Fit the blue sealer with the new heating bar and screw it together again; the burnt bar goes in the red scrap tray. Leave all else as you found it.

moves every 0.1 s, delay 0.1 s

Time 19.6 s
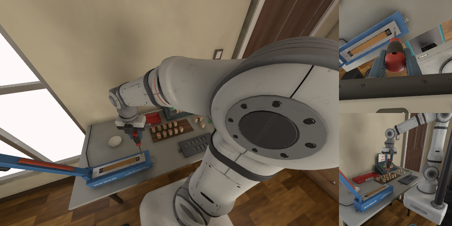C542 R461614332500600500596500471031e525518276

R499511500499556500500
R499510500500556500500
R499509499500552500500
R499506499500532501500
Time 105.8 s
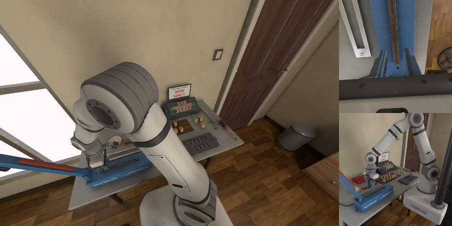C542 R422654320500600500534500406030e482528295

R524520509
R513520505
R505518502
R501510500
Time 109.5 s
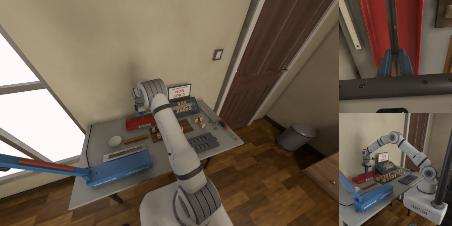C542 R445666422500600500532500405013e484562350

hold
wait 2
R502508496
R503517493500501500500
R503526495
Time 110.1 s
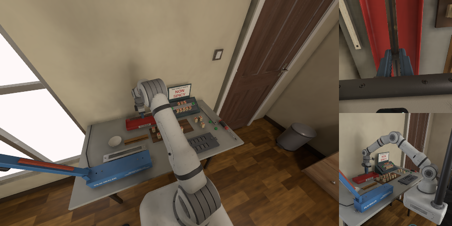C542 R446668421500600500532500405013e484562350

R501530498
R500526500
R500516500
R500507500
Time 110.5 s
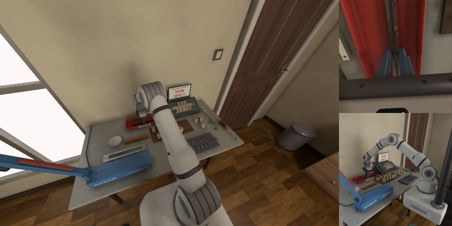C542 R446680420500600500531500405013e482567353

R500502500500500500517
hold
hold
hold
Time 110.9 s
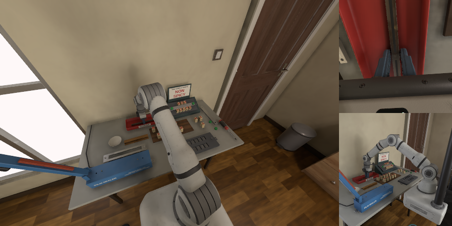C542 R446681420500600500531500405027e482568353

hold
hold
R500488500
R500476502
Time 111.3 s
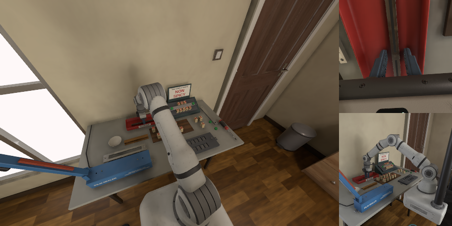C542 R446679420500600500531500405030e483567352

R501469516503499501500
R501472532505498501500
R501485545507497502500
R500498548508497503500
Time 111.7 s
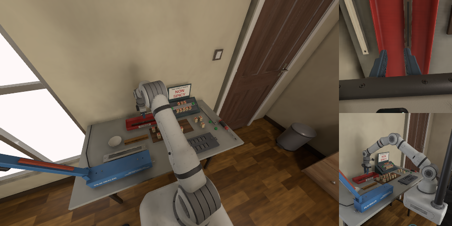C542 R446669432498600506534507406030e485567354

R501504540506497502500
R501503527
R500502513
R500501504
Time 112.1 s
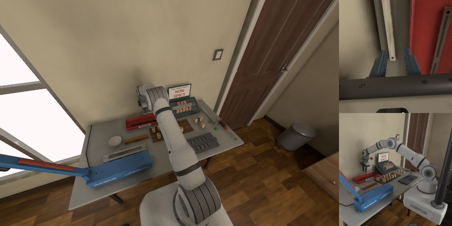C542 R447670444496599511536512407030e485576359

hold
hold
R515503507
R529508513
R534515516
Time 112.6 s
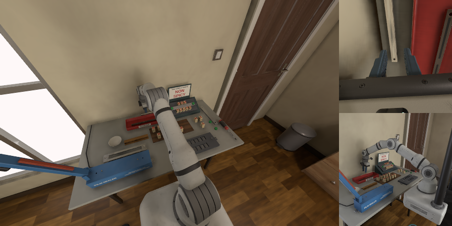C542 R451671447496599511536512407030e488577361

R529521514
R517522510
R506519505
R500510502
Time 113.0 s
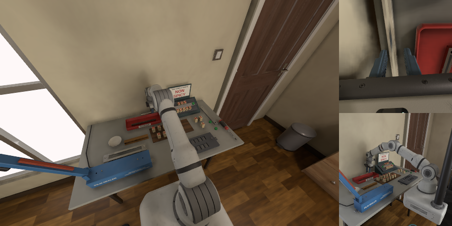C542 R460679451496599511536512407030e492583365

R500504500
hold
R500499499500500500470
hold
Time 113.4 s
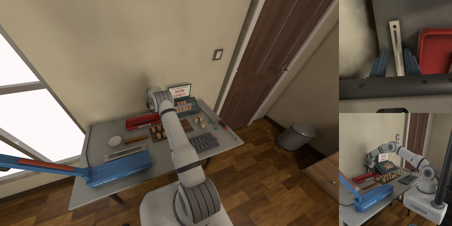C542 R461681452496599511536512408030e492584365

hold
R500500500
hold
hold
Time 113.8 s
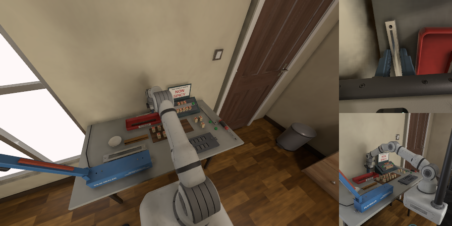C542 R461681452496599511536512408014e492584365

hold
hold
R501486498
R501470496
R501453491
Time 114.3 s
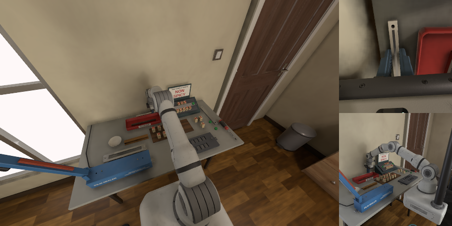C542 R461678451496599511536512408013e492580363

R501446484
R498451469
R495462454499500500500
R492479443497501499500
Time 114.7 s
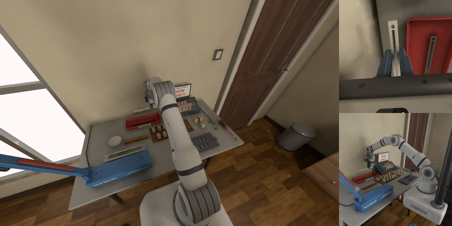C542 R460657441496599512536512408013e493560352

R491492438496501499500
R490499436495500498500
R491499435495500498500
R491500435495501498500
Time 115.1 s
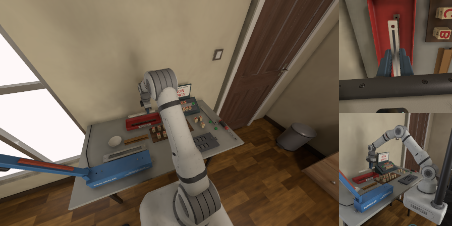C542 R456654415498600507536507407013e492545338

R490501435495501499500
R490500436496500499500
R490500436497500499500
R490500436
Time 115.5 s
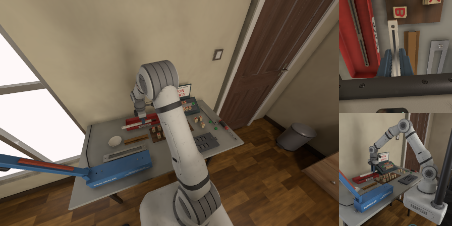C542 R452654388500600501535501406013e492535324

R489500437499501500500
R489500437
R490500436
R490500436
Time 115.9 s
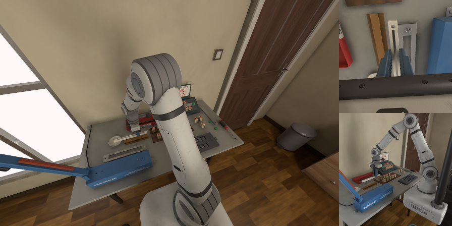C542 R447654361501600501534501406013e492529309

R489500437
R489501439499501501500
R490504444
R494512462
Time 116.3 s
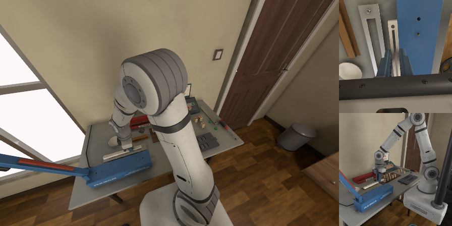C542 R443654334500600501534501406013e493525297

R497518481499500500500
R498514495
hold
hold
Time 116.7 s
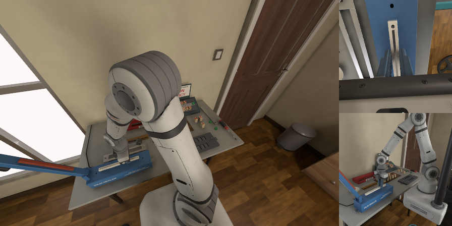C542 R442660326500600500534500406013e489526297

hold
hold
R500500500
R500501499
R499503499
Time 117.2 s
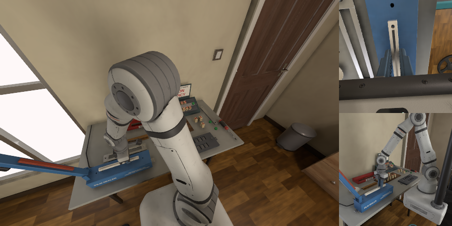C542 R442660327500600500533500406013e489526298

R499504500
R499505500
R500505500
R500505500
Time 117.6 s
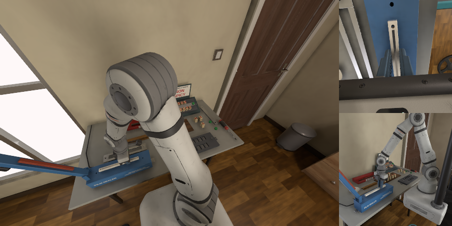C542 R441662326500600500533500406013e487527299

R500504500
R500504500
R500504500
R500504500
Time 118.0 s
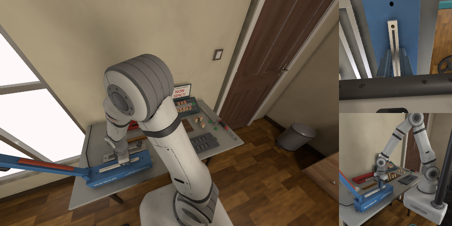C542 R441664327500600500534500406013e486528299

R500500500
hold
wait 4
R500500500500500500517
hold
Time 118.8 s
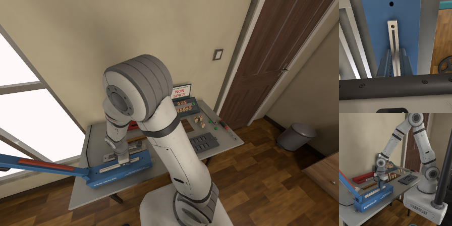C542 R441664327500600500533500406013e486528299

hold
hold
R500498500
R500488500
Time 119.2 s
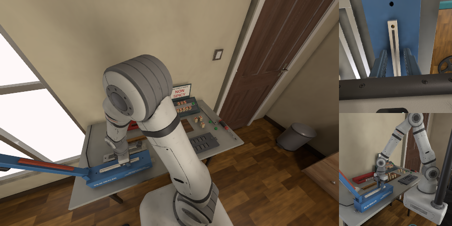C542 R441664327500600500533500406030e486528299

R500478503500500500506
R499478520
R498486541
R496494554
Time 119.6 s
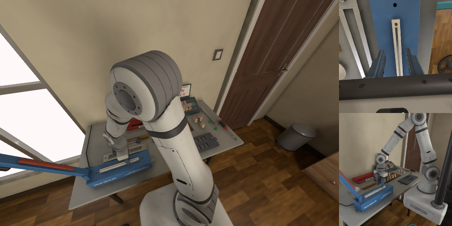C542 R441656333500600500533500406036e490526301

R496498558
R497500559
R497500560
R496500558
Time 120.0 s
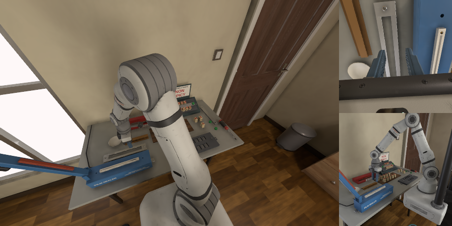C542 R440655357500600500533499406036e487532313

R496501553
R497507538
R499512521
R500510508
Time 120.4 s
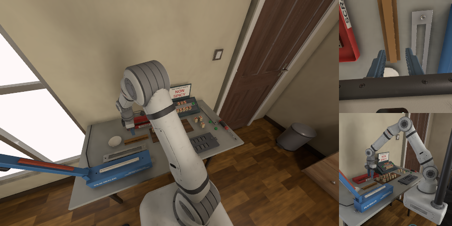C542 R439657376500600499533499406036e484538323

hold
hold
hold
hold
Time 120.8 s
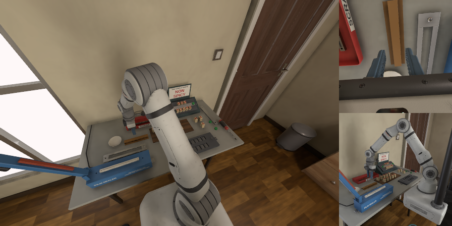C542 R439659378500600500533500406036e484539324

R499510500
R499522500
R500533500
R500536500
